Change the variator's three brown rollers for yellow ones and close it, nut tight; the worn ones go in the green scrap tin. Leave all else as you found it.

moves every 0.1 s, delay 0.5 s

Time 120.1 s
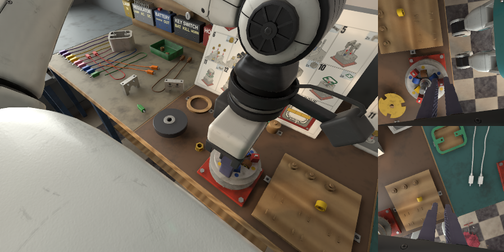C550 R581569261500600500535500406016e616505195 L520581290500600500437500422014e461503335

L500499500
L500497500
L500495500
L500491500
L502488499500502500500
L506490495500510500500
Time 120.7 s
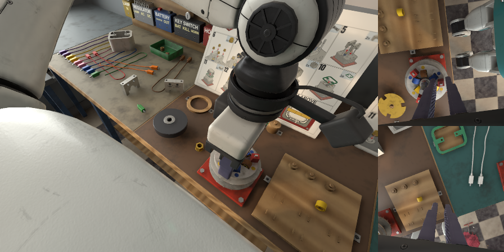C550 R581569261500600500535500406016e616505195 L520581290500600500437500422022e461503335

L513493492500521500500
L523494495500533500500e523503497
L529493502500542500500e525507497
L527496512500546500500e518513501
L521499519500544500500e510516504
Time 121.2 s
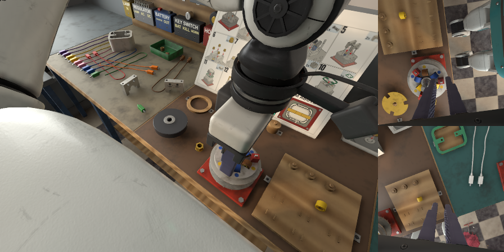C550 R581569261500600500535500406016e616505195 L521577289500600500433500426022e461502334

L512501518500535500500e503513505
L504503513501525499500
L500504507501513499500
L500505503
L500504500500501500500
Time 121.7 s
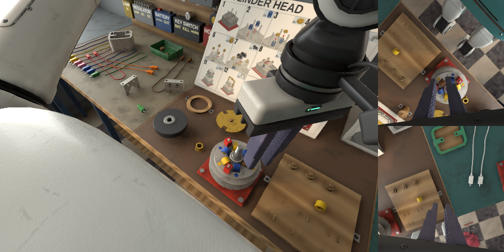C550 R581569261500600500535500406016e616505195 L534574292500600499400500491022e471507334

hold
L500500500
hold
hold
L500503500500499500500
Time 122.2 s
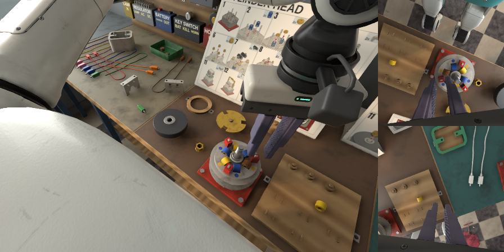C550 R581570261500600500535500406016e616506195 L535577296500600500401500515022e471511335

L500506500
L500510500
L500511500
L500508500
L500505500
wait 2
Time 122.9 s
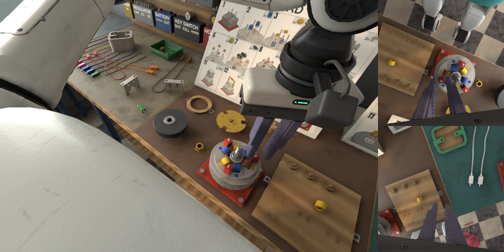C550 R581569261500600500535500406016e616506195 L535578296500600500401500514022e471512336

L500500500500500500489
hold
hold
hold
hold
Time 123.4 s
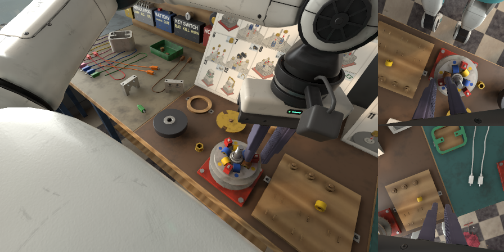C550 R581569261500600500535500406016e616506195 L535582296500600500401500514022e472513336

L500500500500500500496
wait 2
L500496500
L500492500
L500486500
L498481502
L494483514500498500500e486492501
L488489529500496500500e475497505
